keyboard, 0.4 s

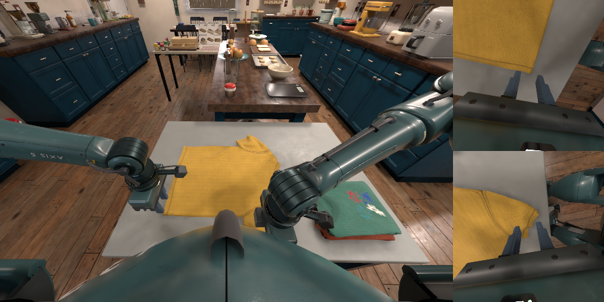R 108 433 127, 0 100 2, 1 2 -100, 32. L -194 433 202, 0 100 0, -1 0 -100, 32. Base. Head 0 46. Camera 1300, 0 72 69, 100 0 0

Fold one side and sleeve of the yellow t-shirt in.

R> d9 f27 s3 L> f26 w7
